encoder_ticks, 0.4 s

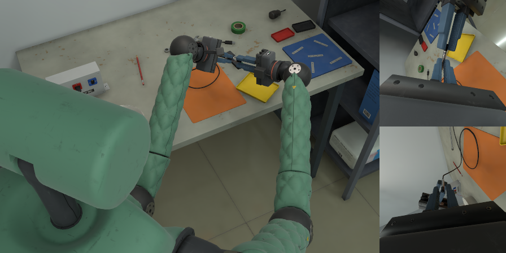R joints 38 5 -19 68 -92 67 28, 962 40 181, 19 96 -19, -20 -15 -97, 18. L joints 29 -10 5 90 21 -74 76, 964 86 179, 66 -47 -59, -67 -1 -75, 7. Torso joints 803. Camera -128 -294 1224, 57 28 -77, 40 -92 -4
2484,2108,1837,2819,1004,2812,2369,18,2377,1929,2105,3077,2281,1202,2915,7,803

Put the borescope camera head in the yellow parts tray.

2485,2109,1836,2817,1005,2812,1789,18,2377,1929,2105,3077,2281,1202,2915,0,803
